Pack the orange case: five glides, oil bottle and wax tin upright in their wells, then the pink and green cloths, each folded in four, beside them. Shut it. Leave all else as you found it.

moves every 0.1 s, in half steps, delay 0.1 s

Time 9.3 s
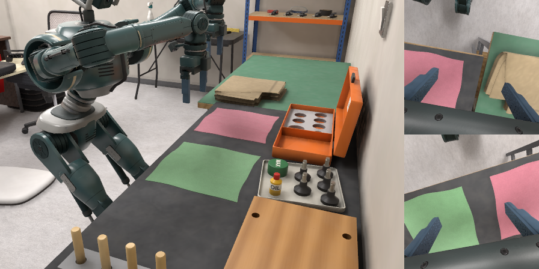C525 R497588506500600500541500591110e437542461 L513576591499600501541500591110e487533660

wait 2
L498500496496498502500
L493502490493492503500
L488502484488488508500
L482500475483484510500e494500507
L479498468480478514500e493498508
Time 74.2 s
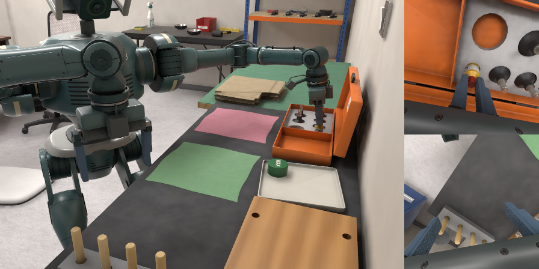C525 R462588394500600500586500550110e387542393 L599613515519598493535500594014e536569571

hold
L500502500500500500516
hold
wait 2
L500496500
L499478498
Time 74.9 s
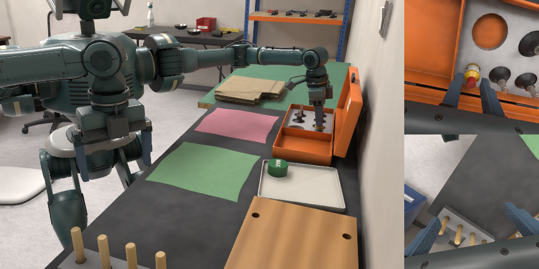C525 R462588394500600500586500550110e387542393 L599613515519598493535500594030e536569571

L494460492500502500540
L475458465500512500540
L453470438500522500540
L441486420500526500534
L435496413500528500500
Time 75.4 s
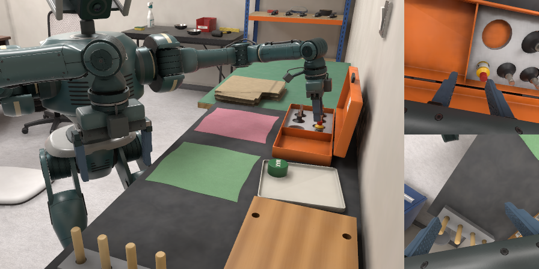C525 R462588394500600500586500550110e387542393 L594605508518598491542500591053e537568569

L434500410500530500500
L432502410500530500500
L432502410501530502500
L435500411501530502500
L435502411498530501500
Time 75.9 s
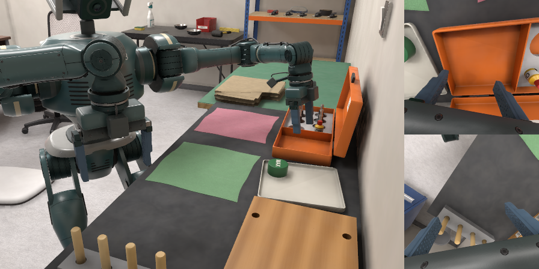C525 R462588394500600500586500550110e387542393 L576605484515598487565499576078e543565560

L433502412498530501500
L435500413500530500500e521478437
L439500416500528500500
L450498435498522501500
L464502455498514501500
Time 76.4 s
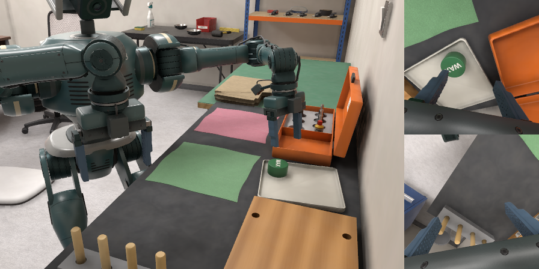C525 R462588394500600500586500550110e387542393 L558605461511598484583499555078e549560544

L483500477500508500500
hold
hold
hold
hold
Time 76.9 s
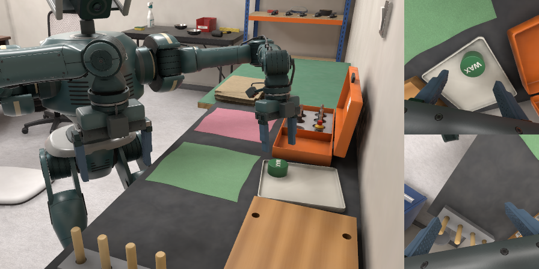C525 R462588394500600500586500550110e387542393 L553605455510598483587500549078e550559539

L502520499
L501538497500500500489
L501550497
L502552499
L502546499
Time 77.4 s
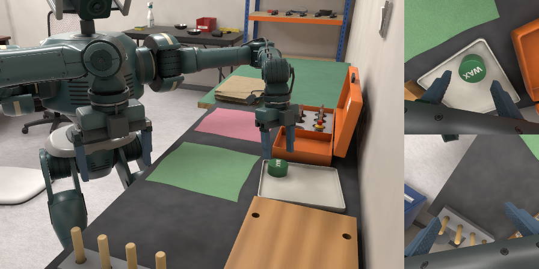C525 R462588394500600500586500550110e387542393 L553612454510598483587500549067e550561539

L500534500
L500518500
hold
hold
L500500500500500500483
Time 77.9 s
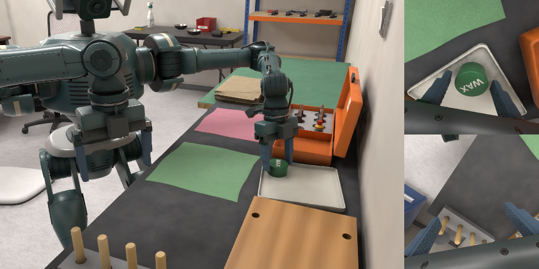C525 R462588394500600500586500550110e387542393 L554620454510598483587500549067e550563539

hold
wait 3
L500500500500500500497
hold
hold
L500478500
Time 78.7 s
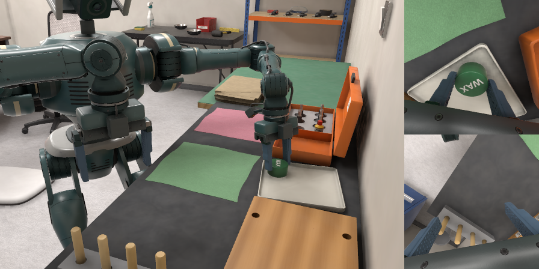C525 R462588394500600500586500550110e387542393 L554620454510598483587500549052e550563539

L503456505
L510438526
L522434552
L532456578
L539484594
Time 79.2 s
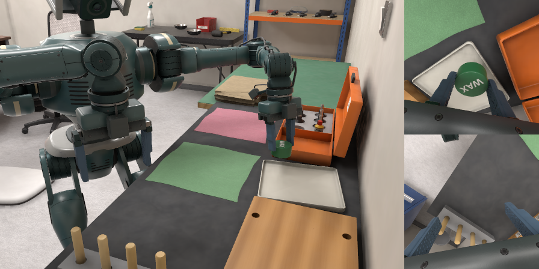C525 R462588394500600500586500550110e387542393 L557607462510598483587500549052e549562544

L543498601
L543500601
L542500604e455524574
L542500604e453528566
L543500601e455528556
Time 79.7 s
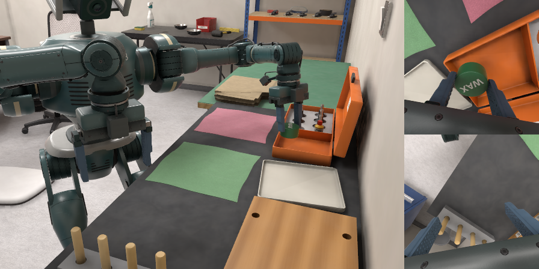C525 R462589394500600500586500550110e387542393 L568606489510598483587500549052e539566566

L542500600
L541500602
L540502600
L537516589
L529532572
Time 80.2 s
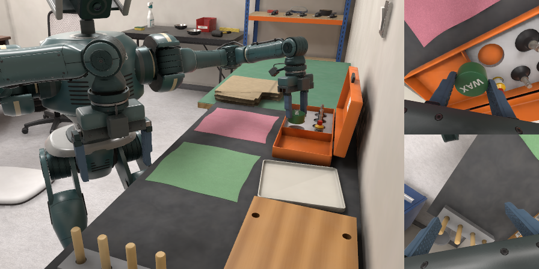C525 R462588394500600500586500550110e387542393 L581607518510598483587500549052e526573581

L517540541e481510516
L506536513e490512507
L502522499
hold
hold
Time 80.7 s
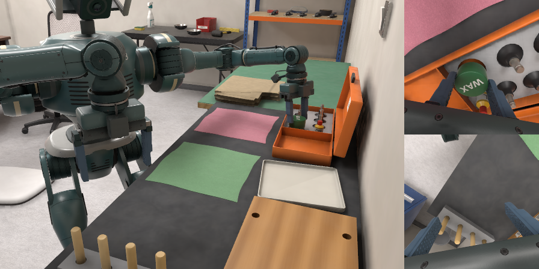C525 R462588394500600500586500550110e387542393 L583615524510598483587500549052e524575583

hold
L500504500
L499510498
L499514498
L498514501
L498516501
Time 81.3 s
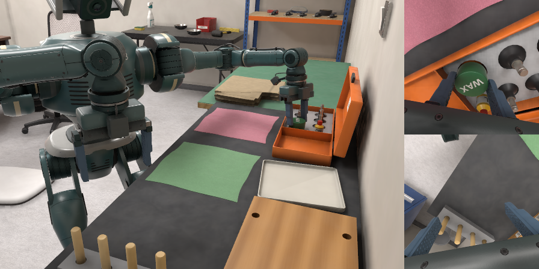C525 R462588394500600500586500550110e387542393 L583617523510598483587500549052e523575583

L500516500
L500510500
hold
L500500500
hold
R500500500500500500460 L500500500500500500508
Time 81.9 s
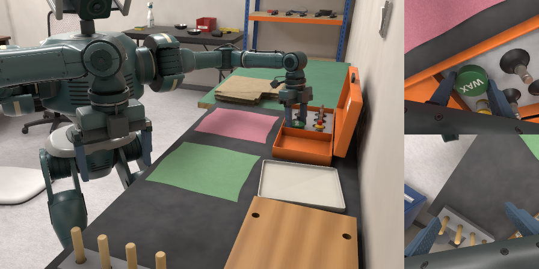C525 R462588394500600500586500550110e387542393 L583620524510598483587500549052e523575583

R500500500500500500460
R500500500500500500460
R500500500500500500460
R500500500500500500460
R500500500500500500462
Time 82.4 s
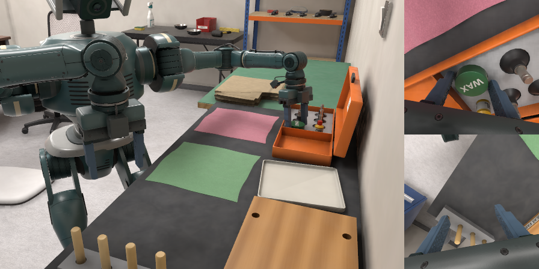C525 R462588394500600500586500550073e387542393 L583620524510598483587500549060e523575583

hold
hold
hold
hold
L500496500
